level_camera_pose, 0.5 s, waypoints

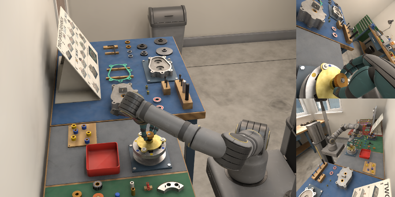R -4 874 1069, 0 100 0, 57 0 82, 29, tips 12 16 104, 20 58 105, 5 58 105. Base. Camera 979, -1 56 83, 100 1 0
R499718517500600500557500582029t500500500i500500500m500500500 B500500500

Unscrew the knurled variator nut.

R499718517500600500510500600008t503531490i498485495m499485494
